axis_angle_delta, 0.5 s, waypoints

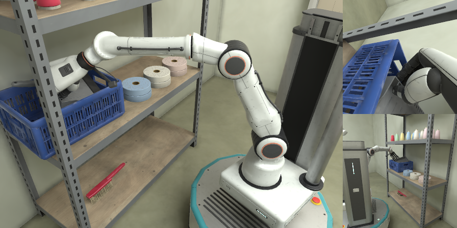R 623 -559 773, 10 -62 -77, 99 7 7, 0, tips 22 56 176, 30 75 178, 7 74 177, -18 72 172, -39 73 155. Camera 852 365 1294, -54 -63 -56, -77 64 2

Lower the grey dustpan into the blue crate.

position: -0.8 -0.5 -7.6; rotation: 0.84 0.53 0.12 23.4; gripper: 0.0; thumb: 0.1 3.2 -1.4; index: -0.2 -1.6 -0.6; middle: 0.0 -0.6 -0.3; ring: 0.0 -0.1 -0.1; little: 0.0 0.1 0.0
